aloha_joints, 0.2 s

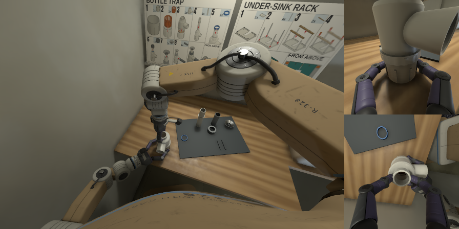R joints 96 -15 -110 68 -72 12 12, 374 4 144, 0 0 -100, -95 30 0, 33, tips 0 -25 146, 0 25 146. L joints 1 4 -13 67 -48 9 75, 370 8 27, 50 -85 -17, -86 -50 0, 61, tips 0 38 146, 0 -40 147. Torso joints 574. Base. Camera 93 -8 638, 63 -8 -77, -12 -99 0
[0.016, 0.077, -0.225, 1.168, -0.832, 0.166, 1.315, 0.48, 0.000, 0.038, 0.146, 0.000, -0.040, 0.147, 1.672, -0.267, -1.918, 1.187, -1.258, 0.216, 0.209, 0.26, 0.000, -0.025, 0.146, 0.000, 0.025, 0.146, 0.574, 0.000, 0.000, 0.000]

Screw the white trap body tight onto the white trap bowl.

[0.015, 0.077, -0.223, 1.171, -0.831, 0.164, 1.318, 0.36, 0.000, 0.016, 0.141, 0.000, -0.005, 0.137, 1.660, -0.263, -1.893, 1.176, -1.284, 0.201, 0.679, 0.15, 0.000, -0.001, 0.136, 0.000, -0.010, 0.130, 0.574, 0.000, 0.000, 0.000]
